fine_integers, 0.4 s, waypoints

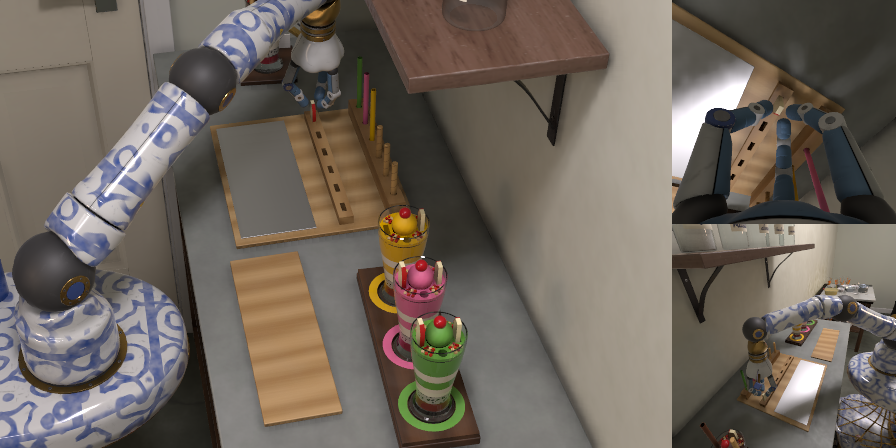R 520 434 908, 0 11 -99, 100 1 0, 15, tips 0 -23 147, 10 6 147, -10 6 146. Base. Camera 207 -1151 2053, 16 73 -67, 98 -21 0
51998,43392,90800,-21508,-21831,-1231,1463,0,-2298,14672,983,560,14654,-1022,560,14650,0,0,0

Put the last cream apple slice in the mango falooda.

51876,43385,89520,-21349,-21948,-1217,1422,0,-2274,14677,988,570,14651,-1018,548,14653,3,7,1
